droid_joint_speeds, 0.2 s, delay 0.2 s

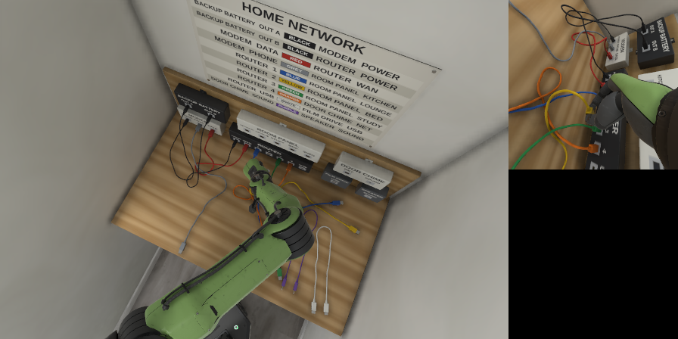R joints -55 84 83 -11 62, 293 -639 901, -10 -47 -88, 98 10 -16, 3, tips 16 34 124, 17 59 126, 7 45 63, -10 44 56. Torso joints 828. Base. Camera 26 -393 2063, 24 -19 -95, -63 -78 -1

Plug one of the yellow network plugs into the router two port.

[0.35, -0.37, -0.32, 0.65, -0.81, 1.00, 0.002, 0.011, -0.005, 0.003, -0.008, -0.006, 0.000, 0.000, 0.000, 0.000, 0.000, 0.000, 0.008, 0.000, 0.000, 0.00]
